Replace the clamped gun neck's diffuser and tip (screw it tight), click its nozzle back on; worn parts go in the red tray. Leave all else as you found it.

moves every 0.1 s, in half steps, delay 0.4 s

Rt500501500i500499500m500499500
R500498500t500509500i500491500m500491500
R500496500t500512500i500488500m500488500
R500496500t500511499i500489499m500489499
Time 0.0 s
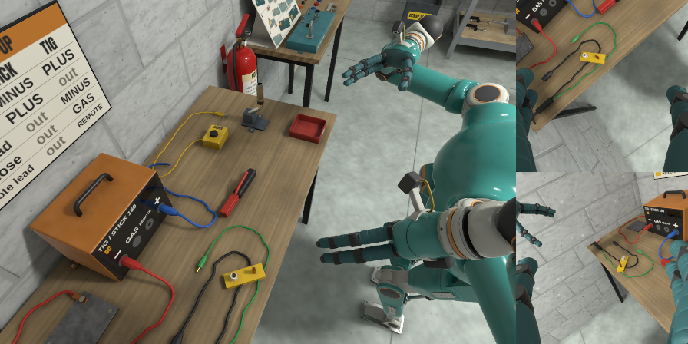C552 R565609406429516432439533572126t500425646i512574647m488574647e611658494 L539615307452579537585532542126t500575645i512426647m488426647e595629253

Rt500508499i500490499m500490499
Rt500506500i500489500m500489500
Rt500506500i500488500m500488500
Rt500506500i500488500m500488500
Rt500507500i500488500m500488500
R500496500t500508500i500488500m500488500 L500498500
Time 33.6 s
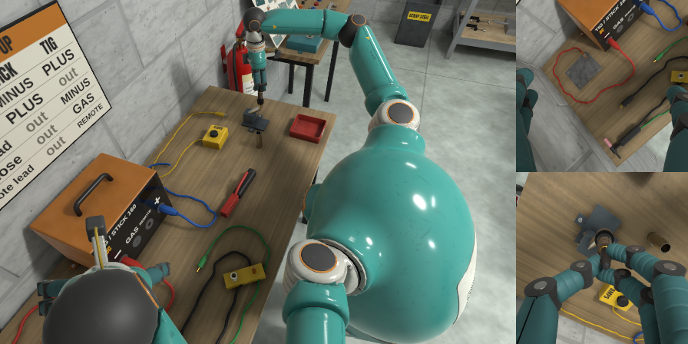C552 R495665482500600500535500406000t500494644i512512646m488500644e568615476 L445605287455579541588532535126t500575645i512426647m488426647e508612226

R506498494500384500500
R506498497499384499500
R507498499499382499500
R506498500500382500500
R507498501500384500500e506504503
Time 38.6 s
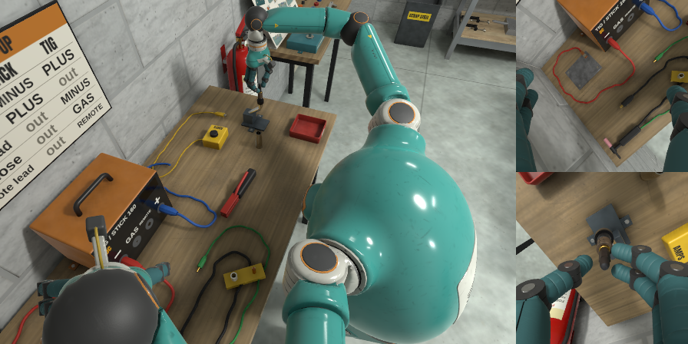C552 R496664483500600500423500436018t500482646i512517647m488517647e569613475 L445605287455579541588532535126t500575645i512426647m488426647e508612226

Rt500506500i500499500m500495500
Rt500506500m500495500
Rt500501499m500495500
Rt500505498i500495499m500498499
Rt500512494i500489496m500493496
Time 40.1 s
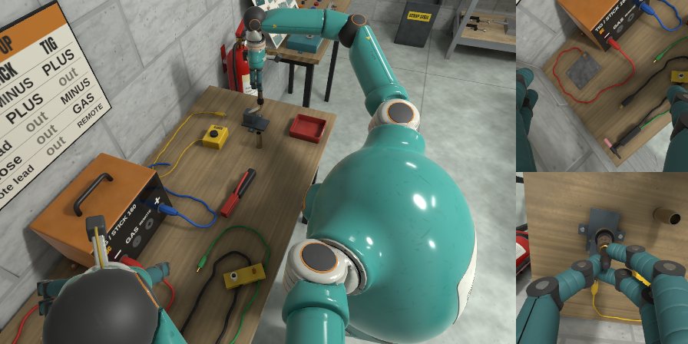C552 R495664483500600500493500400000t500495645i512512647m488501644e568614475 L445605287455579541588532535126t500575645i512426647m488426647e508612226

R503498494499384499500
R504498496500384500500e507502499
R507500496499384501500i500480491
R507498499500384500500
R506498500500384500500
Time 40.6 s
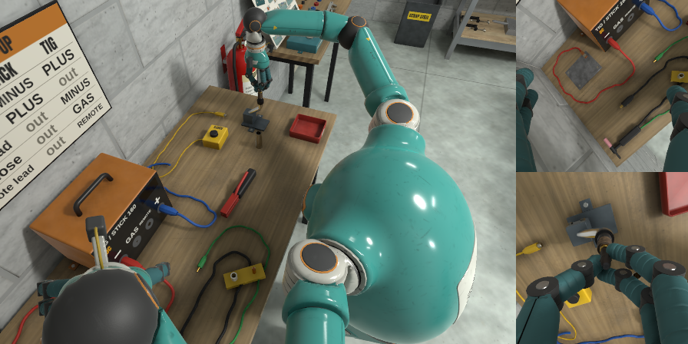C552 R495664481500600500585500447000t500495645i512512647m488501644e568616476 L445605287455579541588532535126t500575645i512426647m488426647e508612226

R507500501499382499500e506502503
R506500503499384499500
R504498504500382500500
R504500504499384501500
R503500506497382500500
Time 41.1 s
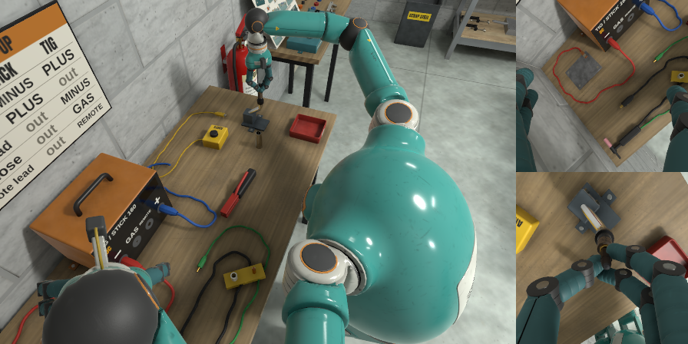C552 R496664480500600500586500551000t500495645i512513647m488501644e569618477 L445605287455579541588532535126t500575645i512426647m488426647e508612226

R501498507499382499500e501504501
R499498507500384500500
R497498506500384500500
R496500507500382500500
R494500506500392500500t500514493i500485493m500494497e494502500
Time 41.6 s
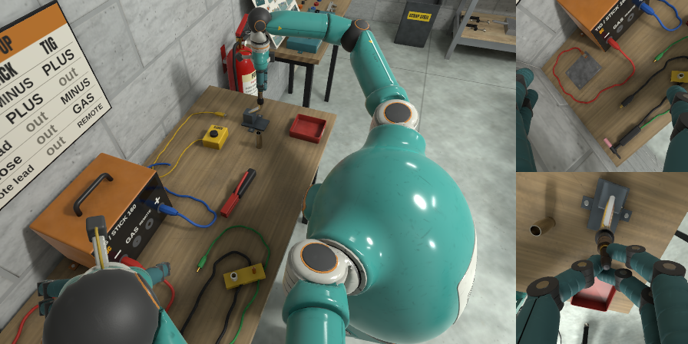C552 R498664481500600500496500600000t500495645i512512647m488501644e571620477 L445605287455579541588532535126t500575645i512426647m488426647e508612226

R496498501500434500500t500505498i500495498m500498499e496496499
R497500500500480500500t500499500i500501500m500501500
R499500499499504499500t500498500i500502500m500502500
R499500499499516499500t500497499i500503500m500503500
R499500496500554500500t500497499i500504500m500504500
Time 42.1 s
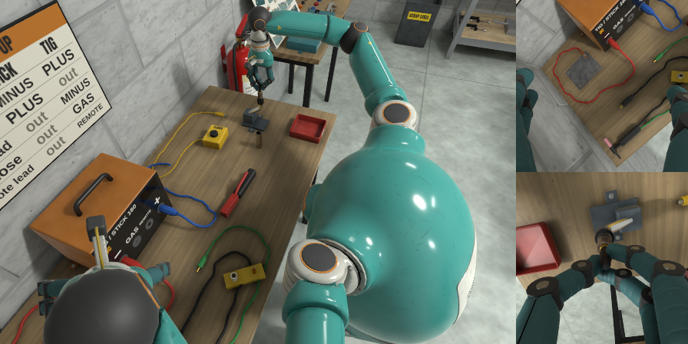C552 R498664483500600500411500545000t500495645i512512647m488501644e570621478 L445605287455579541588532535126t500575645i512426647m488426647e508612226

R501500493501592501500t500490500i500507500m500511502
R501500493501612501500t500489500i500503500m500511502
R501500493500616500500t500492500i500500499m500509502
R500500494500616500500t500498500m500505501e501488499
R497500494500616500500t500501500i500498500m500503501
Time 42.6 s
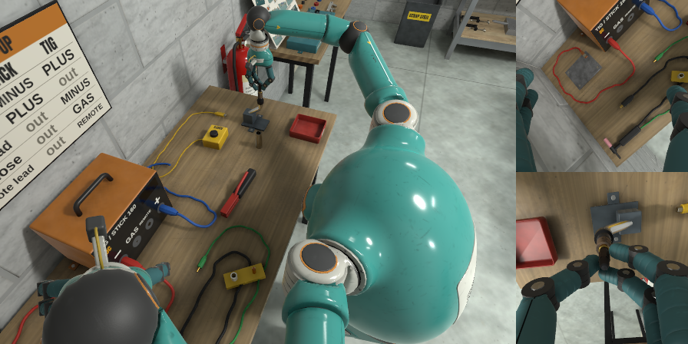C552 R498664483500600500415500553003t500490645i512516647m488504644e570621478 L445605287455579541588532535126t500575645i512426647m488426647e508612226

R497498494501616501500
R496500496501616501500i500499500
R494500497500616500500
R493500499500616500500e493490499
R493500499500616500500
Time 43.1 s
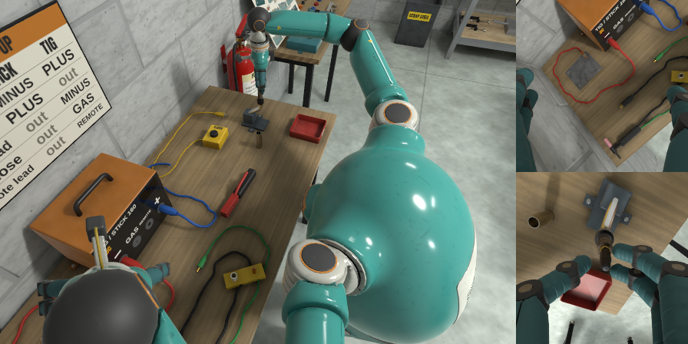C552 R498664481500600500505500600019t500481645i512518646m488516646e570619477 L445605287455579541588532535126t500575645i512426647m488426647e508612226

R494500500500616500500
R494502503500616500500
R493500504503616500500e494492497
R496500504503616500500e494490497
R497498506501616501500
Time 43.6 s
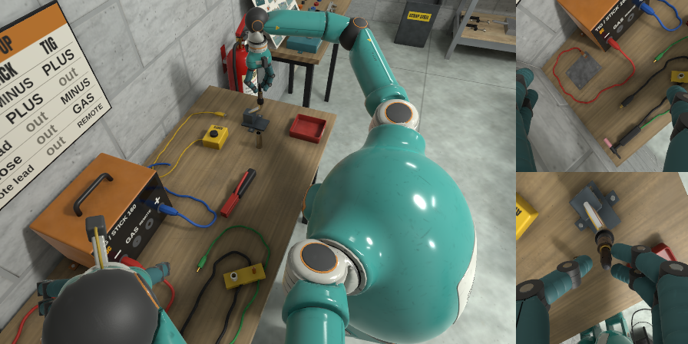C552 R496664480500600500591500542018t500482645i512517647m488516647e569617476 L445605287455579541588532535126t500575645i512426647m488426647e508612226

R499502507500614500500
R499500507500614500500e499490496 Le501500501
R500500506500614500500
R501498504501614501500
R503498506501616501500
